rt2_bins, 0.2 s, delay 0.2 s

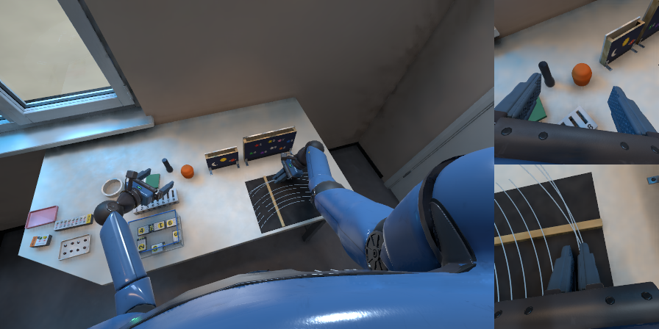R 522 -285 21, -1 63 -78, 100 2 -1, 11. L 579 194 168, 69 -51 -51, -67 -72 -17, 94. Base. Head -16 57. Camera 98 -19 893, 52 -15 -84, -28 -96 0

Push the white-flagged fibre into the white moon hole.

0 128 128 128 128 128 128 255 128 128 128 128 128 128 0 128 128 128 128 128
